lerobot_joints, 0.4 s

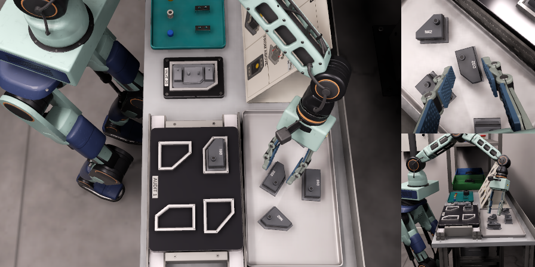R joints -15 54 -29 75 0 59 100, 610 -122 60, -9 -39 -92, -97 22 0, 50. Torso joints 374. Camera 571 -528 1229, -13 34 -93, 94 35 0
{"j1.pos": -15.4, "j2.pos": 53.8, "j3.pos": -28.6, "j4.pos": 74.9, "j5.pos": -0.3, "j6.pos": 59.0, "j7.pos": 99.9, "grip.pos": 36, "t1.pos": 374.1}

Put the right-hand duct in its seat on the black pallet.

{"j1.pos": -14.7, "j2.pos": 55.0, "j3.pos": -28.3, "j4.pos": 76.1, "j5.pos": -0.1, "j6.pos": 56.2, "j7.pos": 99.4, "grip.pos": 36, "t1.pos": 374.2}
